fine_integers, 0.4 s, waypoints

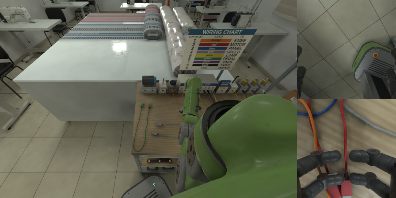R 339 -506 14, -24 2 -97, 9 100 0, 9, tips 18 -14 129, 18 11 128, -18 11 128, -18 -11 128. L 300 499 26, 0 0 -100, 38 -93 0, 126, tips 18 74 147, 18 -74 147, -18 -74 147, -18 74 147. Base. Head -30 50. Camera 100 -40 713, 56 -32 -76, -50 -87 0
33931,-50600,1441,-1256,-28937,-198,903,1811,-1379,12880,1842,1123,12814,-1842,1094,12815,-1842,-1113,12815,29973,49870,2612,-30800,-6050,42,12610,1842,7400,14657,1842,-7408,14653,-1843,-7408,14654,-1842,7408,14654,0,0,0,-5240,8678

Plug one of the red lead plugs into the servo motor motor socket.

33883,-50519,256,-1270,-28975,-149,1207,1811,-1414,13048,1842,1398,13086,-1842,1369,13087,-1842,-1388,13086,29914,49895,2602,-30809,-6054,55,12610,1842,7400,14657,1842,-7408,14653,-1842,-7408,14653,-1842,7408,14654,-12,-15,0,-5234,8679
